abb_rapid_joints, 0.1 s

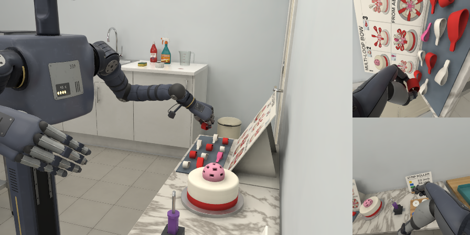R joints 50 97 -48 111 130 -39 22, 480 -342 321, 7 76 -64, 100 -9 0, 96, tips 15 -12 123, 21 106 124, 4 106 125, -13 107 122, -28 104 102. L joints -32 48 29 124 18 -68 -6, 377 559 93, -2 65 -76, -100 5 7, 1, tips 15 -35 125, 16 -57 126, 6 -44 69, -10 -41 62, -21 -40 56. Torso joints 702. Base. Camera 928 -715 545, -47 84 -29, 87 49 2
T_ROB_R: MoveAbsJ [49.7,97.5,-47.8,111.1,130.2,-39.0,21.5], vmax, fine, tool0;
T_ROB_R: g_MoveTo 96.0;
T_ROB_R: Set_thumb [15.0,-12.1,123.0];
T_ROB_R: Set_index [21.1,105.7,124.2];
T_ROB_R: Set_middle [4.0,106.4,125.3];
T_ROB_R: Set_ring [-12.5,106.7,121.6];
T_ROB_R: Set_little [-28.1,104.4,102.2];
T_ROB_L: MoveAbsJ [-31.7,48.2,28.9,123.5,17.5,-67.9,-5.9], vmax, fine, tool0;
T_ROB_L: g_MoveTo 0.8;
T_ROB_L: Set_thumb [15.0,-34.8,124.7];
T_ROB_L: Set_index [16.0,-57.3,126.0];
T_ROB_L: Set_middle [6.3,-44.0,69.5];
T_ROB_L: Set_ring [-9.9,-40.6,61.9];
T_ROB_L: Set_little [-21.3,-39.9,55.6];
Set_torso [702.2];
Set_base [0.0,0.0,0.0];

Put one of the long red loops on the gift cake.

T_ROB_R: MoveAbsJ [49.7,97.5,-47.8,111.0,130.2,-39.0,21.5], vmax, fine, tool0;
T_ROB_R: Set_thumb [14.9,-12.0,123.1];
T_ROB_R: Set_index [21.1,105.6,124.3];
T_ROB_R: Set_middle [3.9,106.3,125.3];
T_ROB_R: Set_ring [-12.6,106.7,121.6];
T_ROB_L: MoveAbsJ [-29.4,55.3,27.6,124.7,31.8,-67.8,-11.7], vmax, fine, tool0;
T_ROB_L: g_MoveTo 0.0;
T_ROB_L: Set_thumb [15.0,-39.2,123.6];
T_ROB_L: Set_index [16.7,-52.9,124.8];
T_ROB_L: Set_middle [6.3,-43.9,69.7];
T_ROB_L: Set_ring [-10.0,-40.6,62.6];
T_ROB_L: Set_little [-20.7,-39.5,56.0];
